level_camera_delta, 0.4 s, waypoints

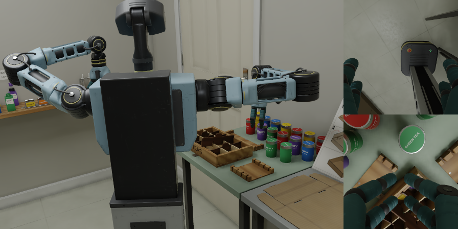R 333 516 1360, -8 100 -1, -33 -3 -94, 9, tips 18 -13 131, 19 12 130, -19 12 130, -19 -12 130. L -311 356 1364, 0 100 0, 100 0 -5, 112, tips 19 66 131, 19 -66 131, -19 -66 131, -19 66 131. Base. Camera 649, -2 31 95, 100 7 0

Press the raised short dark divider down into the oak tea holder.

R394505523502444506503t500499500i500502501m500502501r500498501 L500500500500500500500 B500500500
